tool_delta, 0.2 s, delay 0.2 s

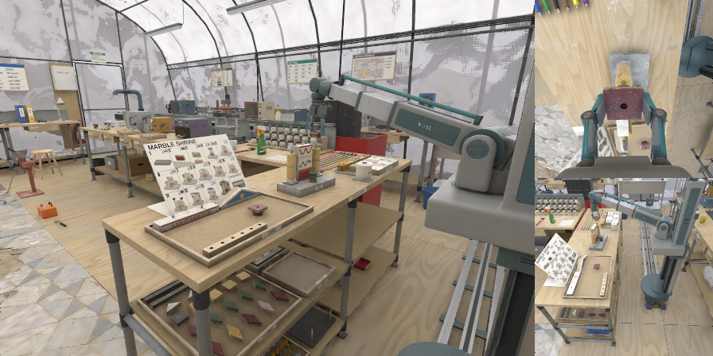R 247 170 1443, 0 100 0, 70 0 -72, 53. Base. Camera 1294, 0 27 96, 100 0 0

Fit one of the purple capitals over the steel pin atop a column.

R500500509500500500490 B500500500
